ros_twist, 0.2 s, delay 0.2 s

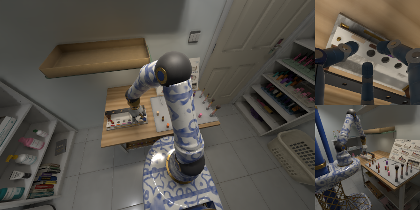R 407 202 105, 2 4 -100, 0 100 4, 31, tips 0 -24 146, 20 12 146, -20 12 147. Base. Head -11 54. Camera 12 137 771, 58 -12 -80, -20 -98 0

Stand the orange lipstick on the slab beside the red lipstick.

twist: {linear: {x: -0.043, y: -0.233, z: -0.001}, angular: {x: -0.05, y: 0.00, z: 0.00}}
gripper: {position: 0.031}
thumb: {thumb_x: 0.000, thumb_y: 0.000, thumb_z: 0.000}
index: {index_x: 0.000, index_y: 0.000, index_z: 0.000}
middle: {middle_x: 0.000, middle_y: 0.000, middle_z: 0.000}
cmd_vel: {linear: {x: 0.000, y: 0.000}, angular: {z: 0.00}}
head: {pan: 0.00, tilt: 0.00}
